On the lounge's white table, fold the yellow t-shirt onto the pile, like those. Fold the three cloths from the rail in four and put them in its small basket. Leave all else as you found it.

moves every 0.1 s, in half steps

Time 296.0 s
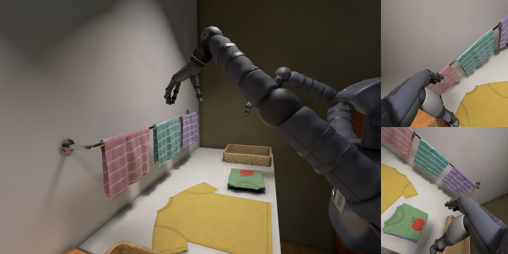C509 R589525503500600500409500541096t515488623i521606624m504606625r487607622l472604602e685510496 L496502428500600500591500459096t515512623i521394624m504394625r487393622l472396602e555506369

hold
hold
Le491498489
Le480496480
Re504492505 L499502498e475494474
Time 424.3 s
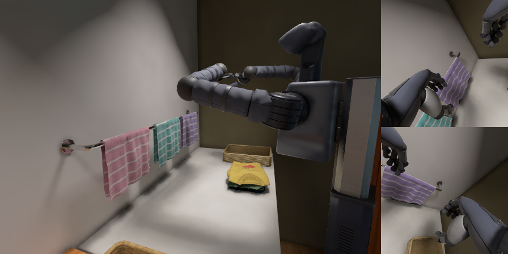C509 R557511561487598516431480569047t515516624i521578626m504578625r487579621l472580609e663470553 L518511530487598516553521418046t514484624i521423626m504423626r487422621l472420609e499491438

L501498497 B500500583
B500500582
B500500579
B500500576
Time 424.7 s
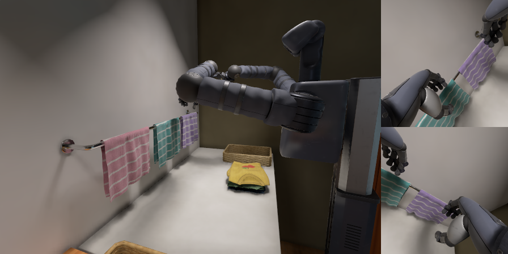C509 R527511541484598512416480551047t515516624i521578626m504578625r487579621l472580609e632470559 L497511502483598512571521433046t514484624i521423626m504423626r487422621l472420609e501491408

B500500571
B500500566
B500500559
R503500501 B500500552
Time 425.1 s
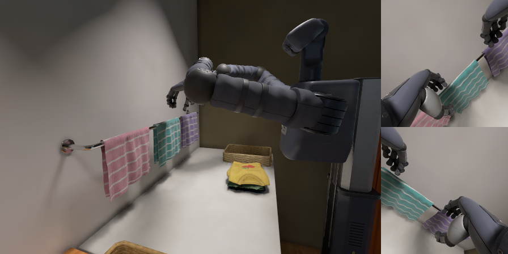C509 R508511521481598509408480534047t515516624i521578626m504578625r487579621l472580609e607470558 L486511477481598509583521448046t514484624i521423626m504423626r487422621l472420609e508491384

B500500543
L503500503 B500500534
Le502492499 B500500525
R502500504 L502500504500502500500 B500500516
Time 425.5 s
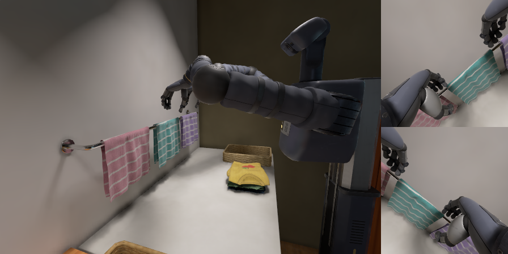C509 R500511509481598507405479525047t515516624i521578626m504578625r487579621l472580609e593470556 L482511464480598507587521456046t514484624i521423626m504423626r487422621l472420609e514491372

R502500505 L502498504
hold
L501500502
hold
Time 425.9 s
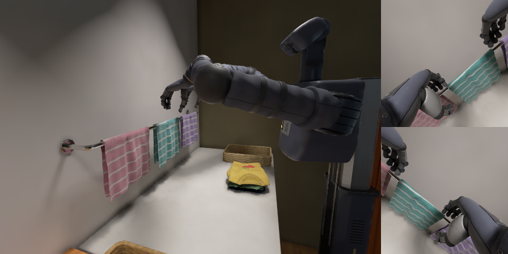C509 R500511510481598507405479525047t515516624i521578626m504578625r487579621l472580609e592471556 L482511464481598507587521456046t514484624i521423626m504423626r487422621l472420609e515490370

hold
hold
R491502504 L491502504
R481504511t500501500i500499500r500499500 L481504511
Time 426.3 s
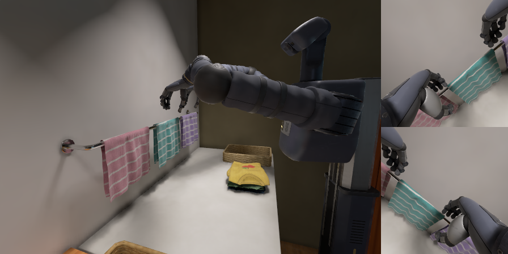C509 R499511510480598507405479525047t515516624i521578626m504578625r487579621l472580609e592471556 L481511464480598507587521456046t514484624i521423626m504423626r487422621l472420609e514490371

R468508517 L469506519
R459510521 L461510524500502500500
R455514522m500499500 L456512524
R457514522i500499500l500499500 L456514524t501499500i500501500m500501500r500501500
